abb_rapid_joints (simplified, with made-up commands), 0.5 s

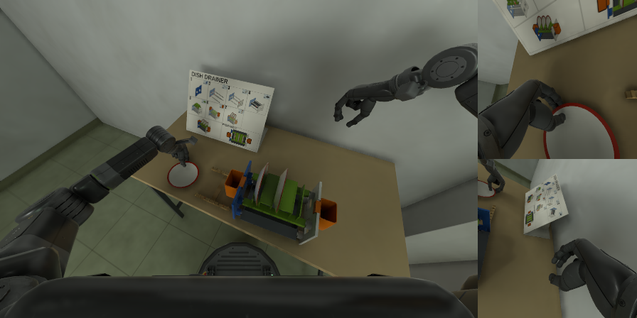R joints 84 73 -69 102 95 -67 -7, 480 -337 294, 1 0 -100, 82 58 1, 20, tips 14 29 125, 24 64 125, 6 64 125, -10 40 66, -22 39 60. L joints 44 42 -54 89 41 -73 44, 510 253 17, -25 -2 -97, -96 -9 25, 11, tips 15 -32 124, 24 -59 125, 6 -57 126, -10 -40 66, -21 -39 59. Torso joints 306. Base. Head 0 52. Camera 82 -1 627, 59 0 -81, 0 -100 0
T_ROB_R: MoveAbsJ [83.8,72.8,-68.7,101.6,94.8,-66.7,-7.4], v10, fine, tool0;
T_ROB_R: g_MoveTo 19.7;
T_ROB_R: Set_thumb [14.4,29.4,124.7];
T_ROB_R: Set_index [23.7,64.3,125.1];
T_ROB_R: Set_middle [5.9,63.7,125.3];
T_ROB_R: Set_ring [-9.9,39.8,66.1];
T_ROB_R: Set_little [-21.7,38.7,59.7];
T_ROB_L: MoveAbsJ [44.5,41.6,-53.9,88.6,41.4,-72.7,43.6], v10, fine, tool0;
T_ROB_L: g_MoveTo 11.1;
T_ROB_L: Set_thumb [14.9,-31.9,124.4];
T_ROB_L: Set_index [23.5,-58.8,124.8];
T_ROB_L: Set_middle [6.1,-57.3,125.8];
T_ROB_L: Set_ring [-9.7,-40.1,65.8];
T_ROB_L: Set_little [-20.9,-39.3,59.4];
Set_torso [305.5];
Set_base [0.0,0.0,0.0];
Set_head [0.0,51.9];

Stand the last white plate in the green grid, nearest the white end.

T_ROB_R: Set_thumb [14.5,29.4,124.7];
T_ROB_R: Set_index [23.7,63.8,125.8];
T_ROB_R: Set_middle [5.9,63.5,125.4];
T_ROB_R: Set_ring [-9.9,39.8,66.0];
T_ROB_R: Set_little [-21.4,38.7,59.8];
T_ROB_L: MoveAbsJ [46.8,41.0,-53.3,87.2,45.1,-76.5,41.6], v30, fine, tool0;
T_ROB_L: g_MoveTo 0.0;
T_ROB_L: Set_thumb [16.9,-51.9,118.4];
T_ROB_L: Set_index [22.5,-50.7,122.1];
T_ROB_L: Set_middle [6.1,-51.4,121.4];
T_ROB_L: Set_ring [-9.6,-40.1,61.1];
T_ROB_L: Set_little [-20.1,-40.4,55.2];
Set_base [-0.1,-0.1,0.0];
Set_head [0.0,51.8];
